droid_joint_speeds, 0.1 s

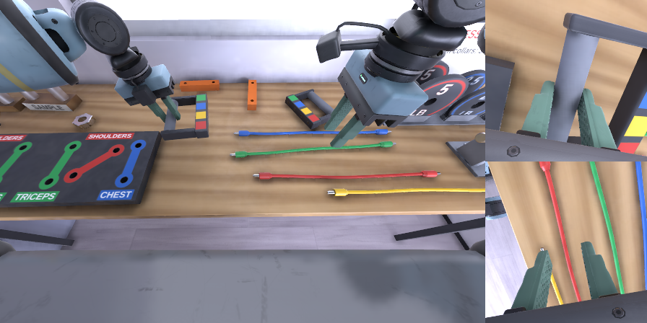R joints 146 48 -93 120 111 -90 -18, 428 -179 161, 1 9 -100, 100 0 1, 32. L joints 134 43 -98 94 103 -79 57, 567 201 80, 4 -19 -98, 13 -97 20, 26. Torso joints 306. Base. Head 0 57. Camera 215 -1 393, 54 0 -84, 0 -100 0

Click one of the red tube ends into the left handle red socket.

[-0.20, -0.16, -0.01, 0.12, -0.16, 0.40, 0.24, 0.71, 0.29, 0.34, -0.12, 0.82, 0.10, 0.03, 0.13, 1.00, -0.025, 0.000, 0.000, 0.00, 0.00, 0.00]
